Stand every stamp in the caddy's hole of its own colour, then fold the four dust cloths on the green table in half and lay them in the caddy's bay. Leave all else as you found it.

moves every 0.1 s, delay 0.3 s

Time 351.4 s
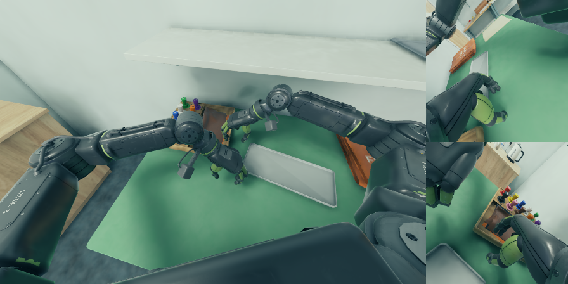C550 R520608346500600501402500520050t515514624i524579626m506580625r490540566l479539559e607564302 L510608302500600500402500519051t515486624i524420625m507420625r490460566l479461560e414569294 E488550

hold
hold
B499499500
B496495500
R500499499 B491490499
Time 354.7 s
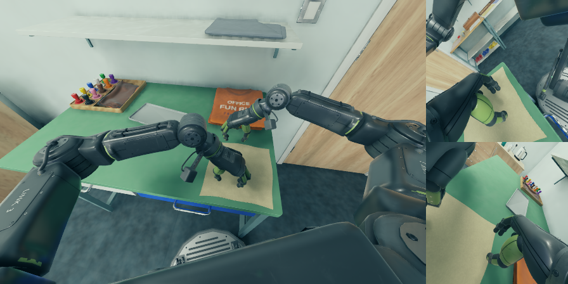C550 R520608346500600500402500520050t515514624i524579626m506580625r490540566l479539559e606564303 L510608301500600500402500519051t515486624i524420625m507420625r490460566l479461560e414569295 E488550

B496496499
hold
hold
hold
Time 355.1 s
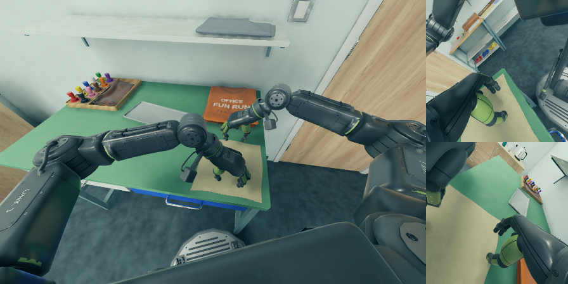C550 R520608346500600500402500520050t515514624i524579626m506580625r490540566l479539559e606564303 L510608301500600500402500519051t515486624i524420625m507420625r490460566l479461560e414569295 E488550

hold
hold
hold
hold
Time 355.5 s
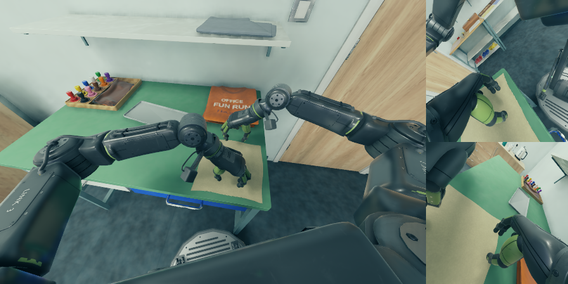C550 R520608346501600500402501520050t515514624i524579626m506580625r490540566l479539559e607564302 L511608301500600500402500519051t515486624i524420625m507420625r490460566l479461560e415569294 E488550

R499501499 L499501499
R499503499 L499504499
R499506499 L498506499
R499509499 L498508500
R499511499 L498511500
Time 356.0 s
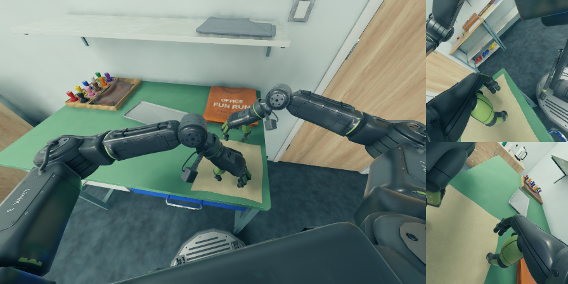C550 R520609346501600500402501520050t515514624i524579626m506580625r490540566l479539559e607564302 L511609301500600500402500519051t515486624i524420625m507420625r490460566l479461560e415570294 E488550

R499512500500499499500 L498513500
R499512500 L497512500
R499512499 L497511500500499500500
R499510499 L498509500
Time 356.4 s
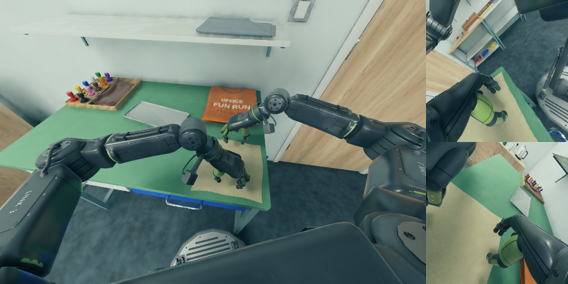C550 R520613346501600500402501520050t515514624i524579626m506580625r490540566l479539559e606566302 L510613301500600500402500520051t515486624i524420625m507420625r490460566l479461560e414573293 E488550

R499508499 L499508499
R499505499 L499505499
R499503499 L499503499
L499501499
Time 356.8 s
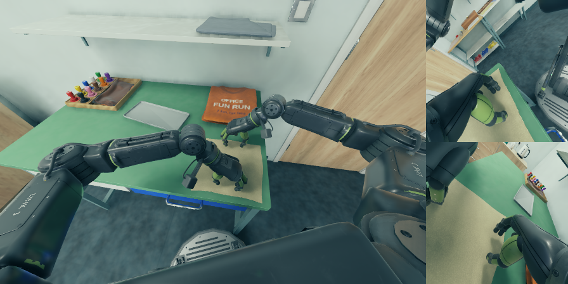C550 R520619346502600500402502519050t515514624i524579626m506580625r490540566l479539559e606568302 L510618301500600500402500519051t515486624i524420625m507420625r490460566l479461560e414575292 E488550

L499500499
hold
hold
R499500499 L499500499
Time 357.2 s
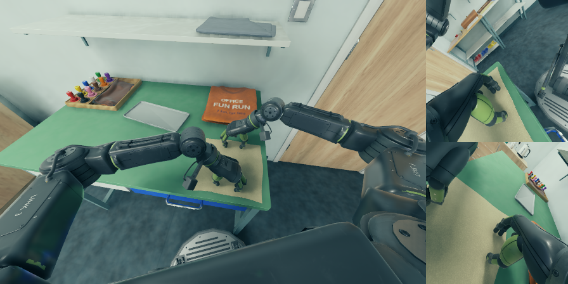C550 R520620346502600500402502519050t515514624i524579626m506580625r490540566l479539559e606568302 L510620301500600500402500519051t515486624i524420625m507420625r490460566l479461560e413576292 E488550

R499501499 L499501499
R500503499 L500502499
R500503499 L500503499
R500503499 L500503499
R500504499 L499503499
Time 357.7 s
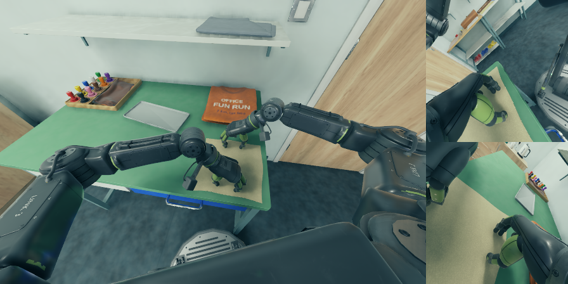C550 R520621346502600500402502519050t515514624i524579626m506580625r490540566l479539559e606569302 L510620301500600500402500519051t515486624i524420625m507420625r490460566l479461560e414576292 E488550

Ri500501500 L499503499
R500504499m501501500 L499503499500500500500
hold
hold
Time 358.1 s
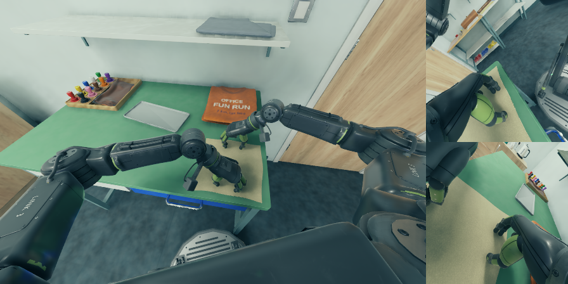C550 R520622347501600500402501519051t515513624i524579625m506579625r490540566l479539559e606569302 L510621302501600500402501518051t514487624i524421625m506420625r490460566l479461560e414577292 E488550

Rm500501501 Lt501499500i500499500
Ri500502500
hold
Rt500501500 Lt501499501i500498501
hold
Rt500505500i500495500m500496500 Lt501495500i500504500m500505500
Rm500495500 L499503500i500505500
R500503499i500495500 Li500505500m500505500
Rt500505500i500495500m500495500 Lt500495500i500506500m500505500
Rt500505500i500495500m500495500 L498502499t500495500m500505500
R500504499t500501500i500495500m500495500 Lt501500500i500506499m500505500
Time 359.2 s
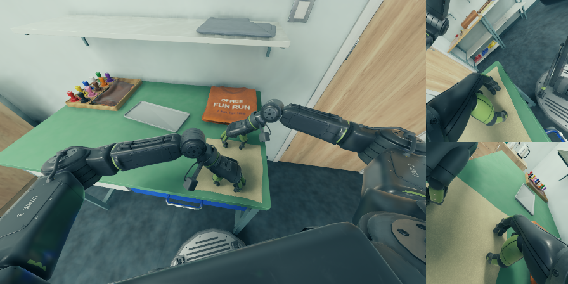C550 R520622347501600500402501519047t515515624i524577625m506576625r490540566l479539559e606569302 L510621302501600500402501519046t515485624i524422626m506425625r490460566l479461560e414577292 E488550

Ri500494500m500495500 Li500506500m500505501
Ri500494500m500495500 Lt500501500i500506500m500505500
Rt500501500i500494500m500495500 L499503499i500505500m500505500
Ri499498500m500495500 Li500507500m500506500
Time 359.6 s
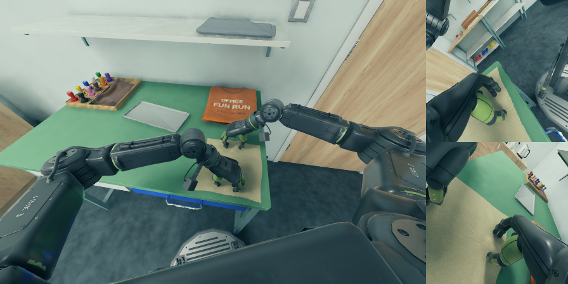C550 R520622347501600500402501519043t515515625i524573626m507572625r490540566l479539559e605569302 L510621302501600500402501519040t515484624i524426626m506431625r490460566l479461560e414577292 E488550

R502504498m500494500 Lm500505500
Rm500494500 L497503500i500502499m500506500
Rm500494500 L497503500m500506500
Rt501508499i500494499m499496499 Lm500506500
